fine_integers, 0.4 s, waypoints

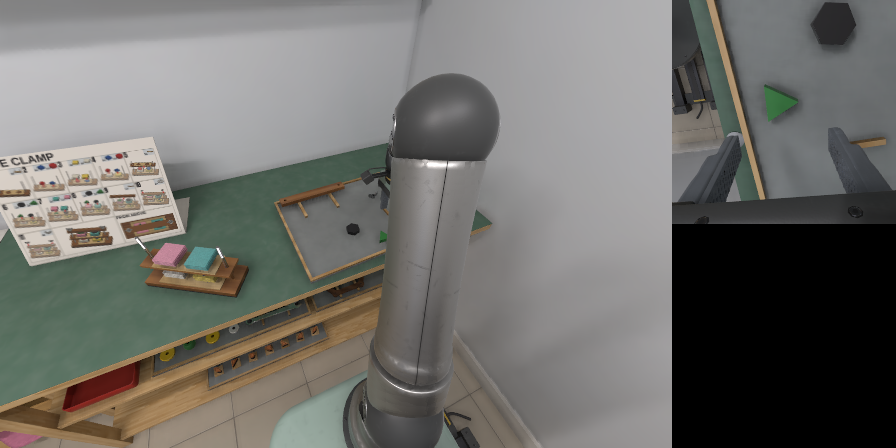R 455 -246 868, 0 1 -100, 100 -5 0, 70. Base. Camera 7 118 1393, 64 -28 -72, -39 -92 0
45483,-24628,86774,-22713,-21601,-20,7001,0,0,0

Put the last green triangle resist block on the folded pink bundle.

45497,-24692,86398,-22762,-21595,-3,5101,1,24,-1
